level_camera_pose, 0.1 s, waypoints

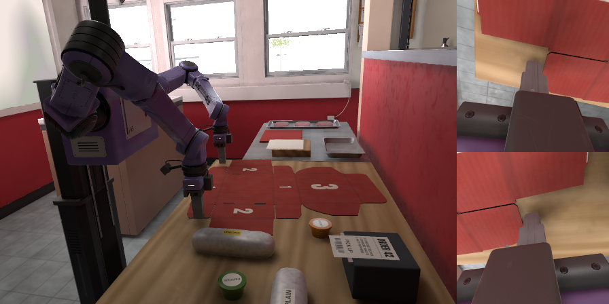R -108 420 809, 0 100 0, -12 0 -99, 0. L -49 419 1284, 0 100 0, -13 0 -99, 0. Base. Camera 1264, -2 29 96, 100 6 0
R473605452500600500488500401000 L488605571500600500487500401000 B500500500

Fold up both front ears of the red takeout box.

R473607452500600501488501401000 L488607571500600500488500401000
